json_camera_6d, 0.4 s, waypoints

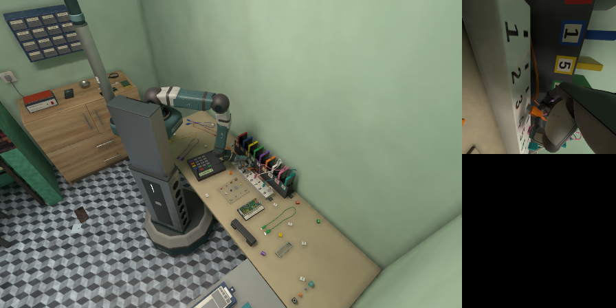R 120 109 1549, 52 85 4, 80 -50 34, 3, tips 16 35 106, 19 61 108, 6 45 63. Base. Camera 1249, 1 -69 -73
{"arm": {"position": [0.120, 0.109, 1.549], "rotation": [-0.306, 0.148, 0.940, 0.797, -0.501, 0.338], "gripper": 0.003, "thumb": [0.016, 0.035, 0.106], "index": [0.019, 0.061, 0.108], "middle": [0.006, 0.045, 0.063]}, "base": [0.000, 0.000, 0.000]}

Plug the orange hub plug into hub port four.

{"arm": {"position": [0.113, 0.101, 1.553], "rotation": [-0.312, 0.151, 0.938, 0.790, -0.508, 0.344], "gripper": 0.000, "thumb": [0.017, 0.041, 0.103], "index": [0.020, 0.053, 0.104], "middle": [0.006, 0.045, 0.063]}, "base": [0.000, 0.000, 0.000]}
